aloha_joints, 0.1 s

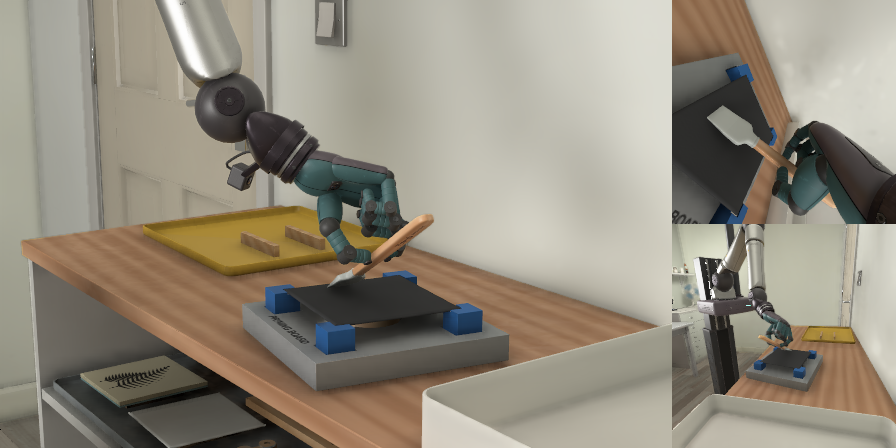R joints -10 49 -22 112 -5 -32 -25, 601 -113 111, 29 -53 -80, 92 38 8, 4, tips 18 33 106, 19 59 109, 6 45 63, -10 43 56, -22 42 51. Torso joints 794. Base. Camera 455 -1273 419, 8 97 -22, 100 -8 0
[-0.168, 0.852, -0.382, 1.951, -0.094, -0.553, -0.439, 0.04, 0.018, 0.033, 0.106, 0.019, 0.059, 0.109, 0.006, 0.045, 0.063, -0.010, 0.043, 0.056, -0.022, 0.042, 0.051, 0.794, 0.000, 0.000, 0.000]

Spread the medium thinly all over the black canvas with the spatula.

[-0.232, 0.873, -0.394, 1.894, -0.020, -0.495, -0.455, 0.00, 0.018, 0.037, 0.104, 0.020, 0.051, 0.104, 0.006, 0.045, 0.063, -0.010, 0.044, 0.056, -0.022, 0.042, 0.051, 0.794, 0.000, 0.000, 0.000]
